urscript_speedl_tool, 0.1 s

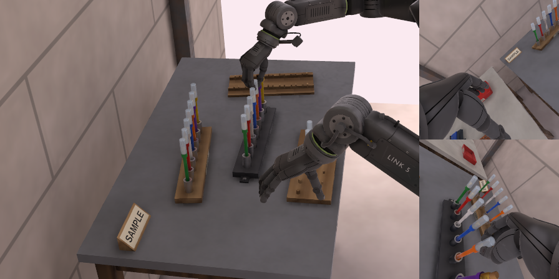R 40 966 1682, -6 100 1, -81 -5 -59, 5, tips 13 31 104, 21 50 105, 5 46 105, -8 36 47, -18 35 43. L 81 812 1006, 0 100 0, 97 0 -22, 81, tips 13 10 103, 18 -89 104, 3 -90 105, -11 -90 102, -24 -88 86. Base. Camera 1929, -5 56 83, 100 9 0

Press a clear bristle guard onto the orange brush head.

speedl(in_tool([-0.001, 0.005, -0.038, 0.00, 0.00, 0.00]), a=5) # right
rq_move(255) # right
set_thumb([0.000, 0.000, 0.000]) # right
set_index([0.000, 0.000, 0.000]) # right
set_middle([0.000, 0.000, 0.000]) # right
set_ring([0.000, 0.000, 0.000]) # right
set_little([0.000, 0.000, 0.000]) # right
speedl(in_tool([0.002, -0.004, 0.001, 0.00, 0.00, 0.00]), a=5) # left
rq_move(0) # left
set_thumb([0.000, 0.000, 0.000]) # left
set_index([0.000, 0.000, 0.000]) # left
set_middle([0.000, 0.000, 0.000]) # left
set_ring([0.000, 0.000, 0.000]) # left
set_little([0.000, 0.000, 0.000]) # left
set_base([0.000, 0.000, 0.00])
